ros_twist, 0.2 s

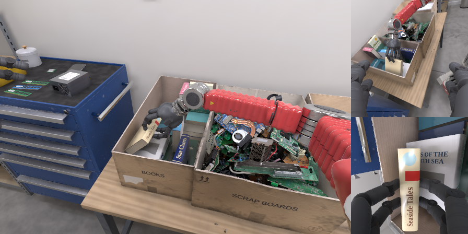R 620 -262 213, 50 47 -73, -53 -50 -69, 23, tips 18 -19 146, 18 20 146, -18 20 146, -18 -20 146. L 530 62 502, -15 -81 -57, -88 38 -30, 126, tips 18 74 147, 18 -74 147, -18 -74 147, -18 74 147. Camera 104 -46 688, 68 -42 -60, -53 -85 0

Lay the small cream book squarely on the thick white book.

right_twist: {linear: {x: 0.006, y: 0.002, z: -0.003}, angular: {x: -0.11, y: 0.09, z: -0.06}}
right_gripper: {position: 0.011}
right_thumb: {thumb_x: 0.001, thumb_y: -0.119, thumb_z: 0.059}
right_index: {index_x: 0.000, index_y: 0.170, index_z: 0.094}
right_middle: {middle_x: 0.000, middle_y: 0.173, middle_z: 0.103}
right_ring: {ring_x: 0.000, ring_y: -0.170, ring_z: 0.094}
left_twist: {linear: {x: 0.000, y: 0.000, z: 0.000}, angular: {x: 0.00, y: 0.00, z: 0.00}}
left_gripper: {position: 0.126}
left_thumb: {thumb_x: 0.000, thumb_y: 0.000, thumb_z: 0.000}
left_index: {index_x: 0.000, index_y: 0.000, index_z: 0.000}
left_middle: {middle_x: 0.000, middle_y: 0.000, middle_z: 0.000}
left_ring: {ring_x: 0.000, ring_y: 0.000, ring_z: 0.000}
